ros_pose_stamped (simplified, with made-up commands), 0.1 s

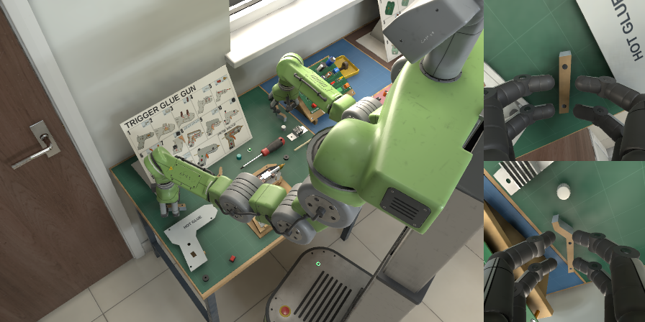R 525 -336 821, 16 -17 -97, 70 71 -2, 18, tips 19 -17 147, 18 17 147, -18 18 146, -18 -17 146. L 586 218 765, 0 0 -100, -65 76 0, 20, tips 18 18 130, 18 -18 130, -18 -18 131, -18 18 131. Base. Camera -36 635 2009, 36 -46 -81, -79 -61 0
right_pose: {position: {x: 0.5251, y: -0.3355, z: 0.8213}, orientation: {x: 0.375, y: 0.919, z: -0.052, w: 0.106}}
right_gripper: {position: 0.0183}
right_thumb: {thumb_x: 0.0186, thumb_y: -0.0172, thumb_z: 0.1465}
right_index: {index_x: 0.0184, index_y: 0.0171, index_z: 0.1467}
right_middle: {middle_x: -0.0184, middle_y: 0.0177, middle_z: 0.1462}
right_ring: {ring_x: -0.0184, ring_y: -0.0173, ring_z: 0.1463}
left_pose: {position: {x: 0.5861, y: 0.2183, z: 0.7647}, orientation: {x: -0.349, y: 0.937, z: -0.001, w: 0.001}}
left_gripper: {position: 0.0200}
left_thumb: {thumb_x: 0.0184, thumb_y: 0.0180, thumb_z: 0.1300}
left_index: {index_x: 0.0184, index_y: -0.0180, index_z: 0.1303}
left_middle: {middle_x: -0.0184, middle_y: -0.0181, middle_z: 0.1306}
left_ring: {ring_x: -0.0184, ring_y: 0.0181, ring_z: 0.1306}
base: {forward: 0.0000, left: 0.0000, turn_left: 0.000}

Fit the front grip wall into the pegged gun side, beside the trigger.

right_pose: {position: {x: 0.5252, y: -0.3357, z: 0.8216}, orientation: {x: 0.375, y: 0.919, z: -0.051, w: 0.106}}
right_gripper: {position: 0.0180}
right_index: {index_x: 0.0184, index_y: 0.0172, index_z: 0.1468}
right_middle: {middle_x: -0.0184, middle_y: 0.0180, middle_z: 0.1463}
right_ring: {ring_x: -0.0184, ring_y: -0.0176, ring_z: 0.1464}
left_pose: {position: {x: 0.5865, y: 0.2177, z: 0.7588}, orientation: {x: -0.349, y: 0.937, z: 0.001, w: 0.004}}
left_thumb: {thumb_x: 0.0184, thumb_y: 0.0181, thumb_z: 0.1301}
left_index: {index_x: 0.0184, index_y: -0.0175, index_z: 0.1303}
left_middle: {middle_x: -0.0184, middle_y: -0.0182, middle_z: 0.1305}
base: {forward: 0.0001, left: 0.0001, turn_left: 0.000}
